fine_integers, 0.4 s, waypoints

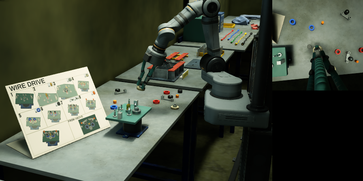R 472 -72 144, 39 -8 -92, 42 -87 26, 21. Base. Camera 181 1736 699, 17 -94 -31, -98 -18 1
47244,-7201,14350,28232,7074,5511,2141,0,0,0

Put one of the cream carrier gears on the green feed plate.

47636,7830,16659,27551,12606,4935,1149,1,-10,-1
